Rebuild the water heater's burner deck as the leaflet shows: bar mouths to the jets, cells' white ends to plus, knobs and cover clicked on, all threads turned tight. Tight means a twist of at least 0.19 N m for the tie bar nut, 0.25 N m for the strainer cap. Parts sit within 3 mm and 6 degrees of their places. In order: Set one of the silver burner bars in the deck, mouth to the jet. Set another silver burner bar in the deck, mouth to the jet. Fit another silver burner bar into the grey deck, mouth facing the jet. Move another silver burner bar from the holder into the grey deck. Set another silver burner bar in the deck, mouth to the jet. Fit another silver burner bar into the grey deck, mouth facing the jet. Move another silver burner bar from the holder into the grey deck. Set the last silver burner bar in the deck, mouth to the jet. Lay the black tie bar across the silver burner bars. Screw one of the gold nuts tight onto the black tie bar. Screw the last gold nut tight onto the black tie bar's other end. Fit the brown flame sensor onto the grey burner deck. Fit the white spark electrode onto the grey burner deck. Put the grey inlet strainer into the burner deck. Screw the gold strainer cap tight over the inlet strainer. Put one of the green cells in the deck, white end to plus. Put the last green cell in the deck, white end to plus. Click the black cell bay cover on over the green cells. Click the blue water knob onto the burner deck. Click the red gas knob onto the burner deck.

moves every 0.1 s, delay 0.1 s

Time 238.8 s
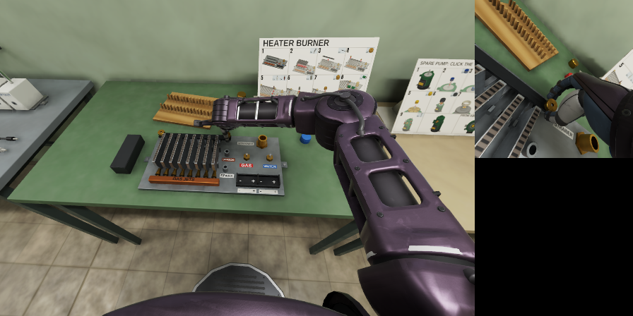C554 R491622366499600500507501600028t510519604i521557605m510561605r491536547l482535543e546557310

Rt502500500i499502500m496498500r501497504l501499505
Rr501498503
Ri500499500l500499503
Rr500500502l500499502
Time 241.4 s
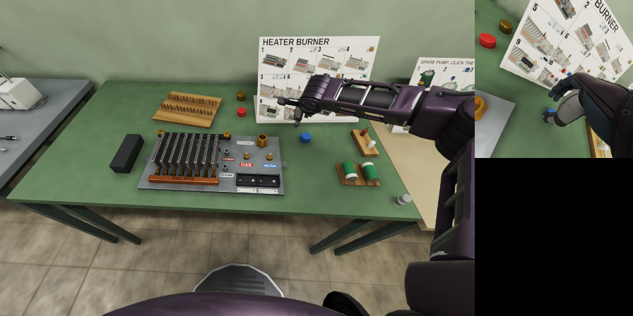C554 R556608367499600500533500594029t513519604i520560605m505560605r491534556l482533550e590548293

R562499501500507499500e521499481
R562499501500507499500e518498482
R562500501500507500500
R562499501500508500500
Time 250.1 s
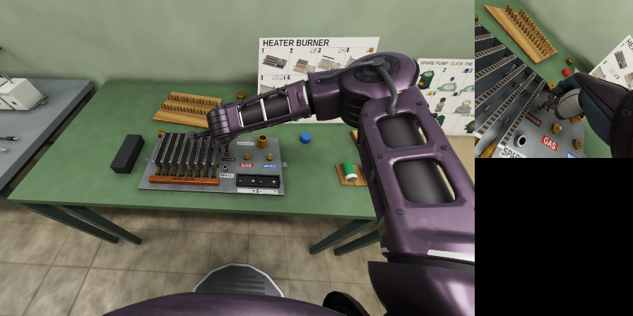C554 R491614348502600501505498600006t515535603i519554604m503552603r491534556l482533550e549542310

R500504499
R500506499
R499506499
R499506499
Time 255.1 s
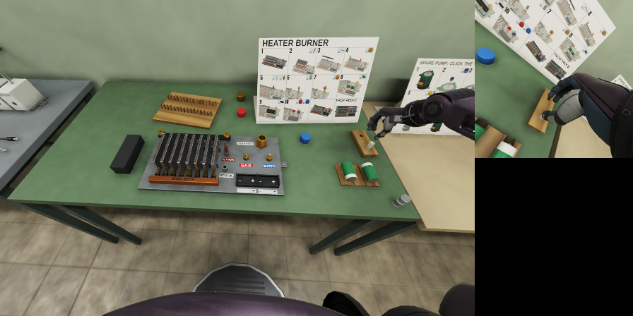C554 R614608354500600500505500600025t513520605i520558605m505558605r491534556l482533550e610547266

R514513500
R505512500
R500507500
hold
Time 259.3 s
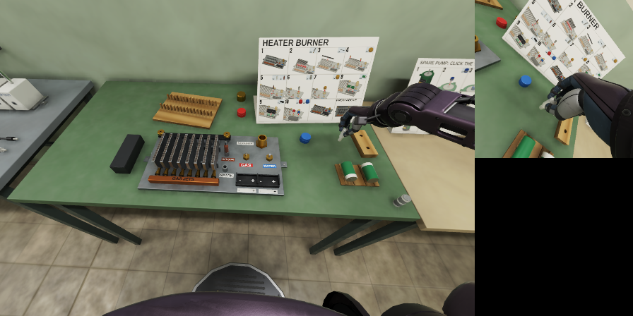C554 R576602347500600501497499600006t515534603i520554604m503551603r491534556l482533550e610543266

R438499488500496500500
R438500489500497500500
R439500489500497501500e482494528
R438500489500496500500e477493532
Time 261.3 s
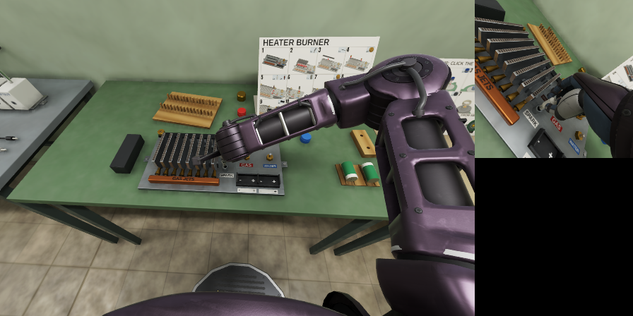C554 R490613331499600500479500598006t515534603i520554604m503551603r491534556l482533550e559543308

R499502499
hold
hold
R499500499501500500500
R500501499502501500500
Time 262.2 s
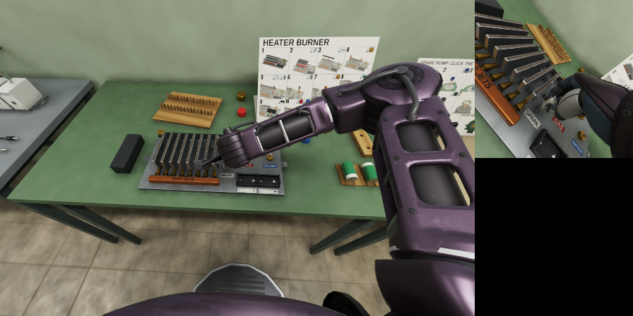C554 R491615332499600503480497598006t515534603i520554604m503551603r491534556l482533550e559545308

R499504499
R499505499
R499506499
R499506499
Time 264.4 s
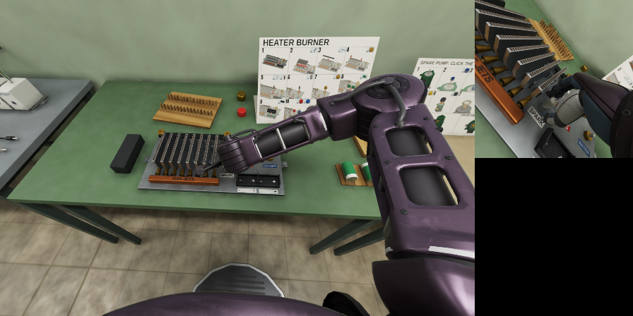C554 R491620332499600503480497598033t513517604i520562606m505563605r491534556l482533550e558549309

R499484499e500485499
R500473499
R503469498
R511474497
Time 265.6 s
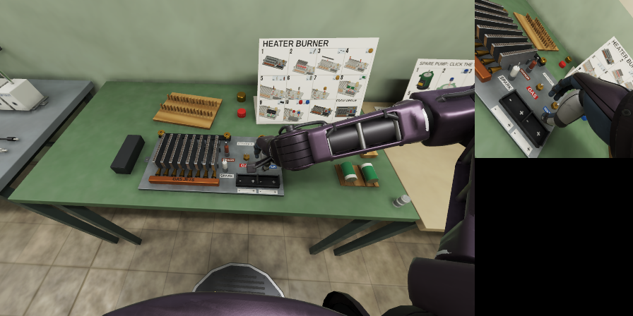C554 R523608324499600503480497598033t513516604i520562606m505562605r491534556l482533550e593539288

R558499487499500500500e551510439
R558499486e547518433
R559500486e540521429
R558500486499500499500e531520429
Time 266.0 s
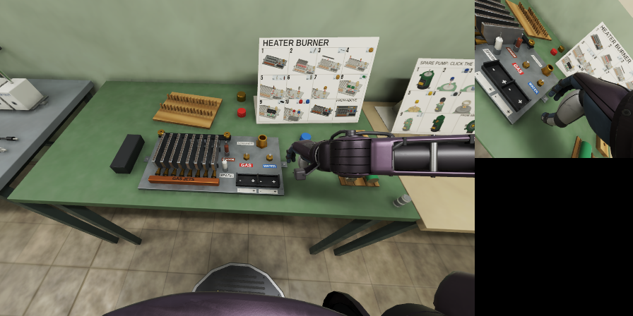C554 R545607320499600502479498598033t513516604i520562606m505562605r491534556l482533550e611544264

R558500487e522522431
R558499488
R558499487
R559499487
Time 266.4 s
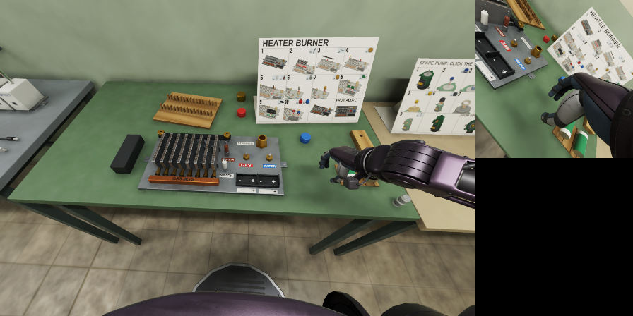C554 R568607315499600501480498598033t513516604i520562606m505562605r491534556l482533550e617552238

R558500487499500499500
R558500488
R558500488
R558500488
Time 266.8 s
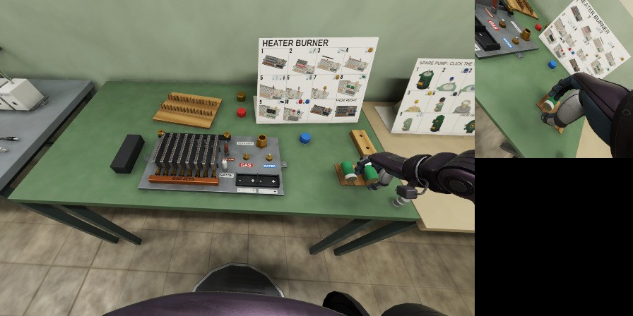C554 R590607310499600501480499598033t513516604i520562606m505562605r491534556l482533550e616557222

R557500488e495510479
R554499488
R546502490
R535510492499500498500
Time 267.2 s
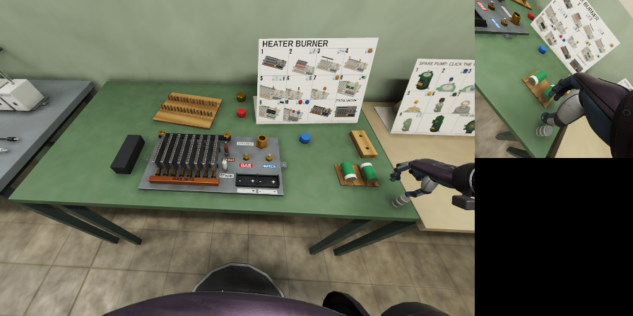C554 R612608305499600501480499598033t513516604i520562606m505562605r491534556l482533550e614561216

R523518496
R511523498
R503524500
R499519500
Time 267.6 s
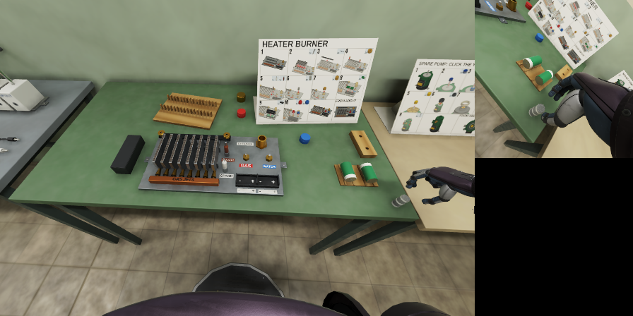C554 R620615303500600500479500598033t513516604i520562606m505562605r491534556l482533550e615560217

R499512500
hold
hold
hold
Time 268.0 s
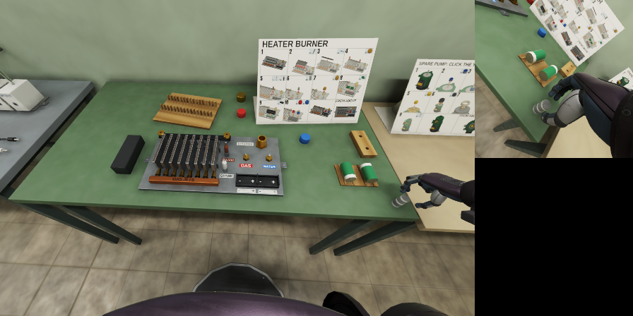C554 R620619303501600500480500598033t513516604i520562606m505562605r491534556l482533550e615560217

hold
hold
R499500501
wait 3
R498505501
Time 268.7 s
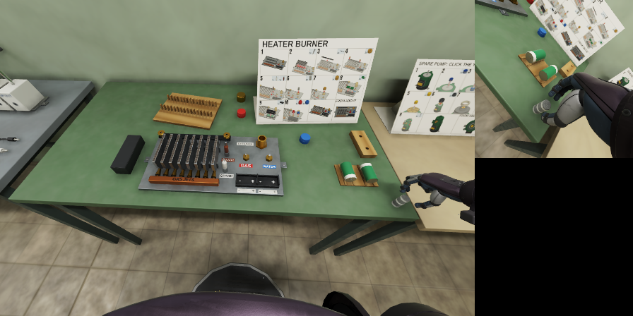C554 R620619303501600500480500598033t513516604i520562606m505562605r491534556l482533550e615560218

R498510501
R499512501500500501500
R499510501
R499506501
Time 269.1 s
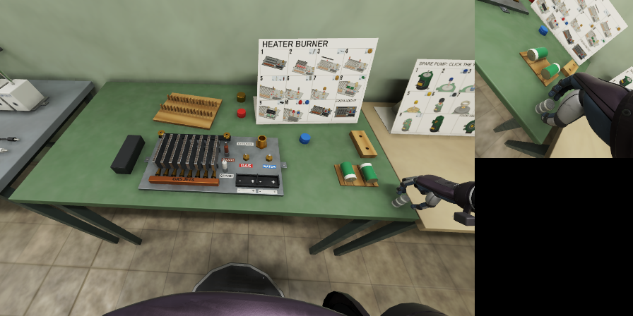C554 R620623304500600500480500598033t513516604i520562606m505562605r491534556l482533550e615560219

hold
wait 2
Rt500507501i498497501m498497501
Rt500509500i499493499m498494498
Rt501512499m498494498
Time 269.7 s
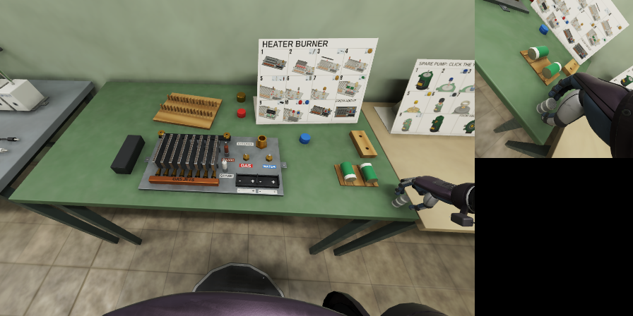C554 R620624304500600500480500598030t513519605i519561606m504561606r491534556l482533550e615560219

Rt502513497i500493499m499494498
Rt502513497i500494498m500494498
Rt501513496m500494497
hold
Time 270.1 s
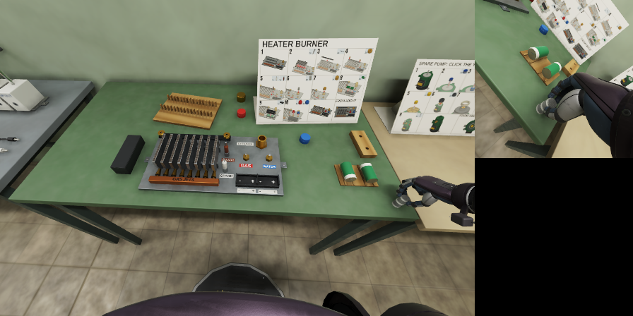C554 R620624304500600500480500598015t514528604i519556605m503555603r491534556l482533550e615560219

Rt500513496m501495498
Rt499513496i499494499
hold
hold
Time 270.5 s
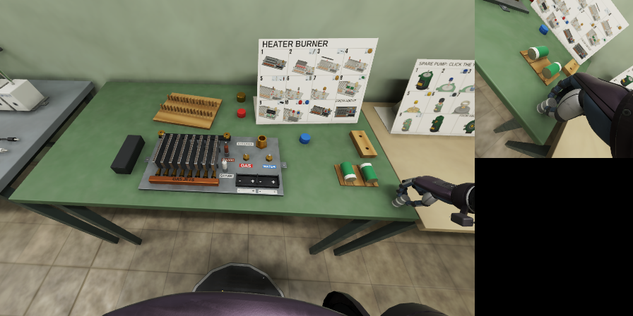C554 R620624304500600500480500598015t514529604i520556605m503555603r491534556l482533550e615560219

hold
R499494500
R499486500
R498474501
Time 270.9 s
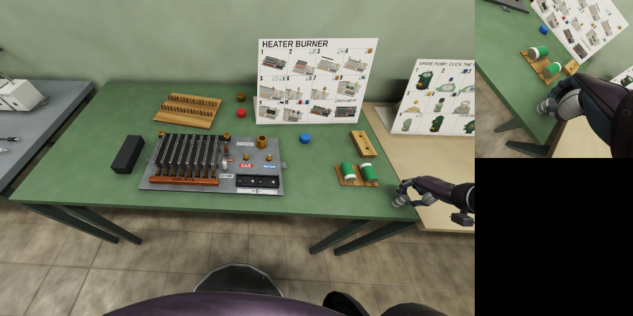C554 R620623304500600500480500598015t513529604i519556605m503556603r491534556l482533550e615560219

R496466502
R487468507
R475476514
R462487522
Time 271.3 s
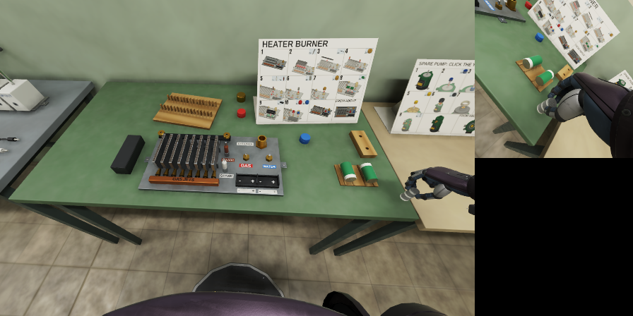C554 R617612305500600500480500598015t513529604i519556605m503556603r491534556l482533550e615559219

R453494528
R447498530
R446499531
R445499531
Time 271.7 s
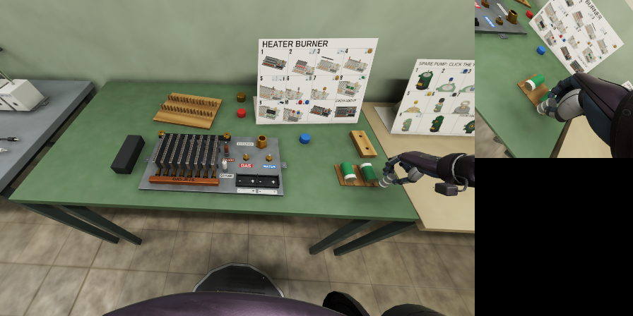C554 R600609315500600500480500598015t513529604i519556605m503556603r491534556l482533550e617554230

R445499531
R446499530
R446498531
R445498531
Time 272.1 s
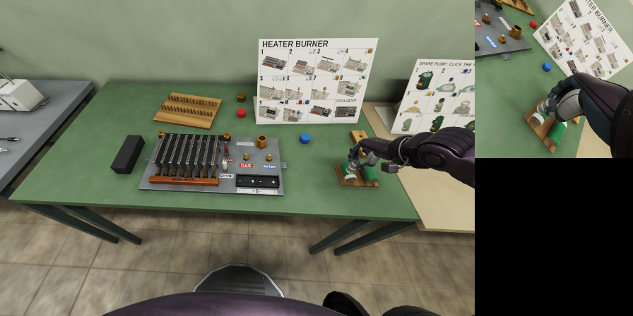C554 R580609327500600500479500598015t513529604i519556605m503556603r491534556l482533550e616550249

R445498531e481489557
R446499530e478489554
R447498530e474490552
R446498530
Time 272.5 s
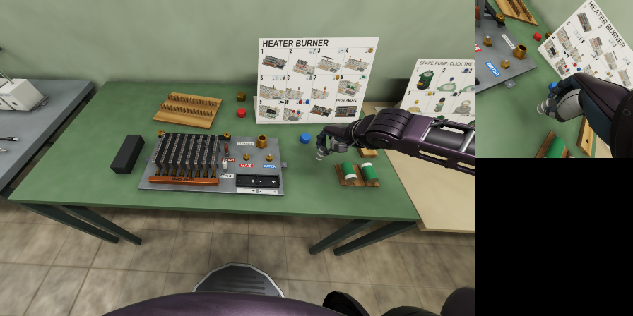C554 R560608339500600500480500598015t513529604i519556605m503556603r491534556l482533550e607545271

R447498530
R446498530
R448498529
R451498527
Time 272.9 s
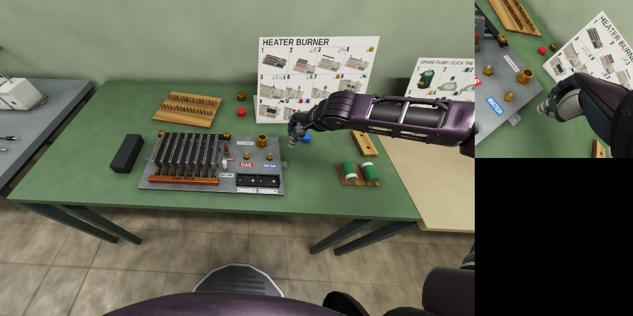C554 R540607351500600499480501598015t513529604i519556605m503556603r491534556l482533550e594544289

R457499524e464500530
R466501518e471500522
R475505513e477502516
R486508506
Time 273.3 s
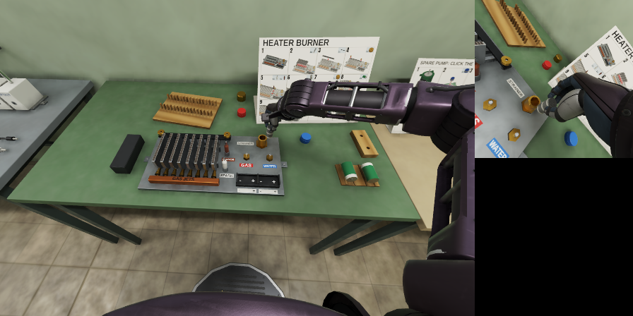C554 R525608359500600499480501598015t513529604i519556605m503556603r491534556l482533550e582546298

R494508502
R499505500
hold
R499500499
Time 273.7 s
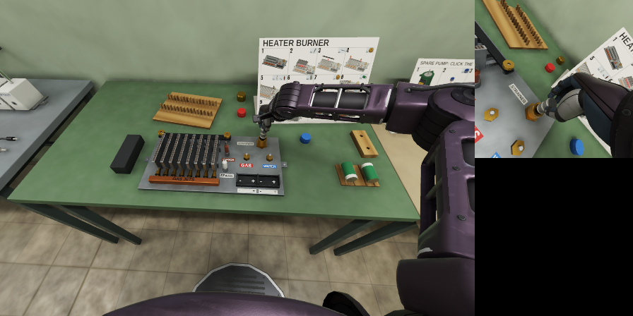C554 R523610361500600500480500598015t513529604i519556605m503556603r491534556l482533550e580547299

hold
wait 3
R500499498
hold
hold
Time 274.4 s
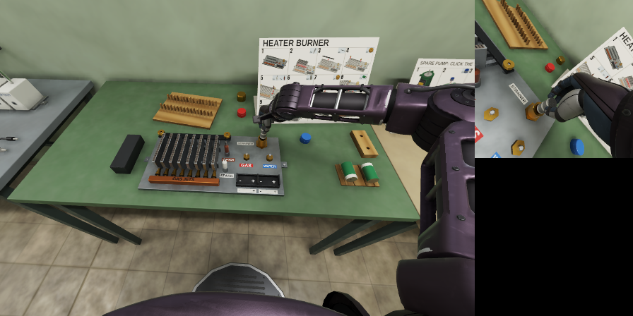C554 R523610361500600500480500598015t513529604i519556605m503556603r491534556l482533550e581547299

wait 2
R499501499501499501500
R498502499501499502500
R499503499501500502500
R499503499
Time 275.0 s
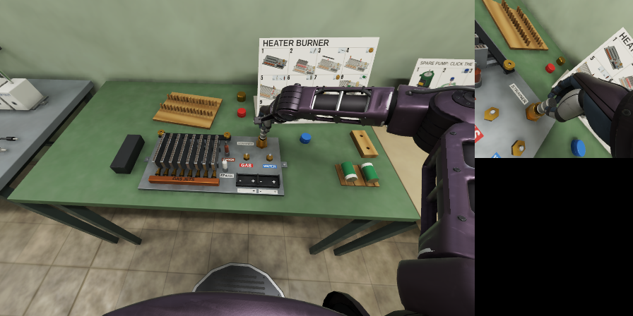C554 R523611361498600501479499598015t513529604i519556605m503556603r491534556l482533550e581548299

R499504499
R499505500
R499506500
R499506499
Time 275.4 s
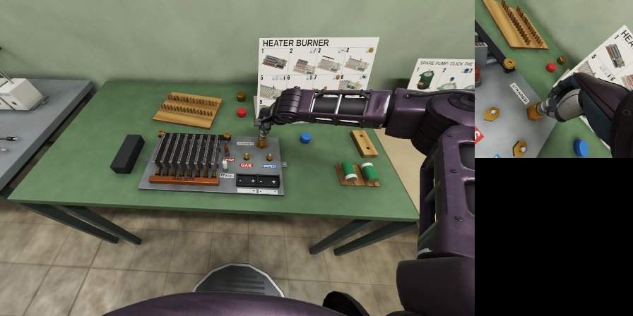C554 R523613361498600501479498598015t513529604i519556605m503556603r491534556l482533550e581549299

R499506499
R499506499
R499506499
R499506499
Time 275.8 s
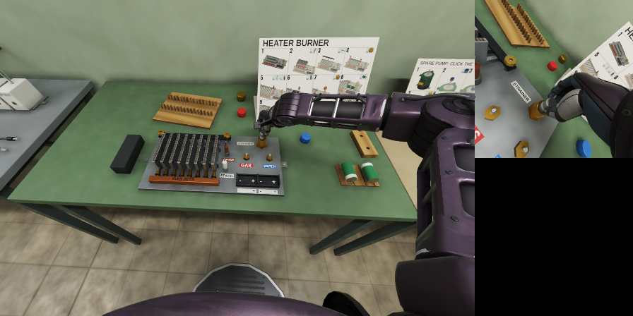C554 R523616361498600501479498598015t513529604i519556605m503556603r491534556l482533550e581551299

R499506499
R499506499
R499506499
R499506499
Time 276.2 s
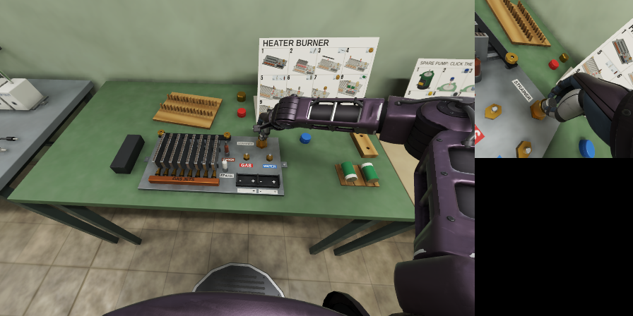C554 R523618361497600501479498598015t513529604i519556605m503556603r491534556l482533550e581553299

R499505499
R499503499
R499502499
hold
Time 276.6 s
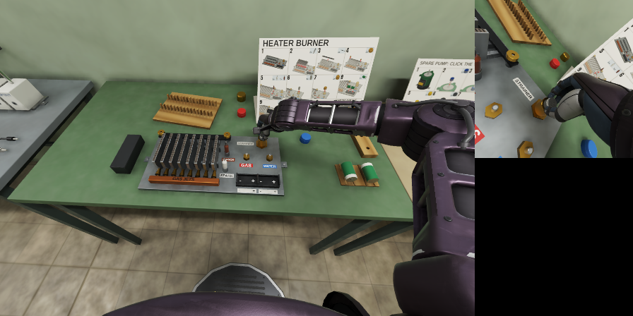C554 R523619361497600501479498598015t513529604i519556605m503556603r491534556l482533550e580553300

hold
Rt500507498i499497499m500497499
Rt500501500i500499500m500499500
Rt500498500i500502500m500502500
Rt500496500i500504500m500504500
Rt500488500i500509500m500510501
Rt500478500i500517500m501519502
Rt500482501i500512500m501513502
